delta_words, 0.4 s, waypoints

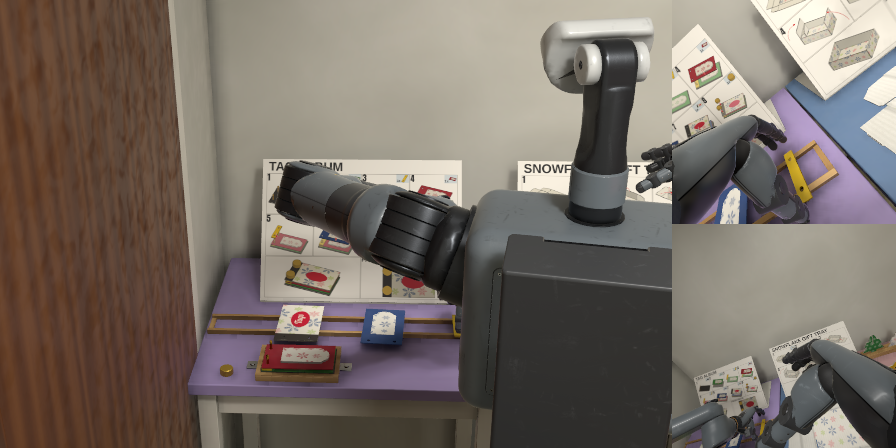R 497 574 1427, -80 50 33, 39 1 92, 96, tips 17 -13 122, 29 106 123, 6 107 125, -18 107 121. L 229 941 1625, 1 100 1, -6 1 -100, 88, tips 16 5 123, 28 -99 125, 6 -99 125, -13 -40 67. Base. Camera 1787, 0 42 91, 100 1 0

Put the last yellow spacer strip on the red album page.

R right 0 L right 1 down 26 away 2 ccw 1 open 1i500500500m500500500r500500500 B500500500
